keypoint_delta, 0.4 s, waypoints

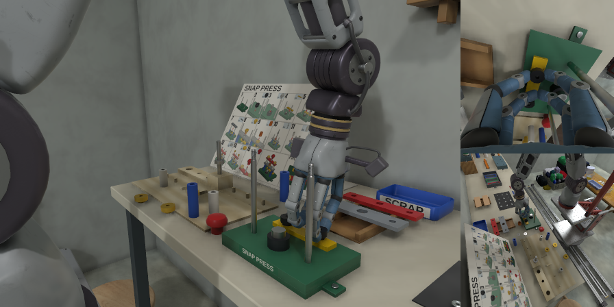R 125 235 493, -14 99 4, -61 -6 -79, 17, tips 18 -16 146, 18 17 147, -18 5 142, -18 -5 142. Camera 1104, -1 22 97, 100 2 0

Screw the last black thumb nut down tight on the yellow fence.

R499500500504499489512501522t500521491i500470485m500483491r500518491
